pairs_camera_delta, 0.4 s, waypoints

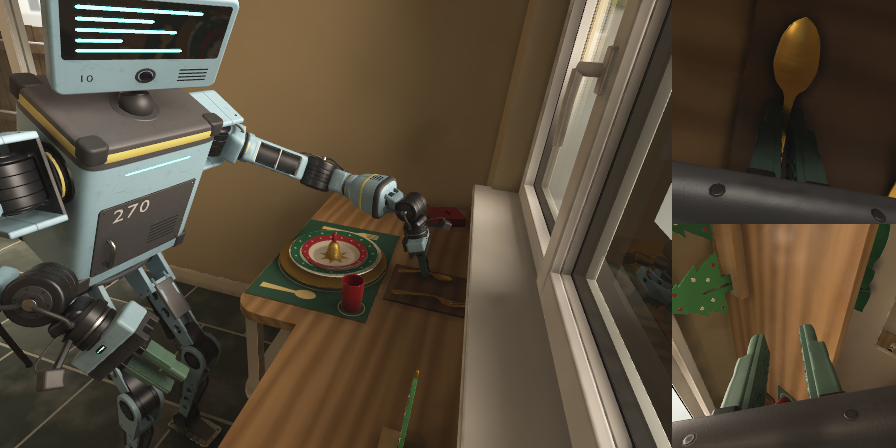R -243 227 602, 67 66 34, -74 61 28, 26. L 266 140 1209, 27 90 33, -32 41 -86, 6. Base. Camera 670, 5 -90 -44

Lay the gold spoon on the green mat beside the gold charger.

L: position x=-27 y=-57 z=-35 grip=-5 | base forward=+0 left=+0 turn_left=+0.0
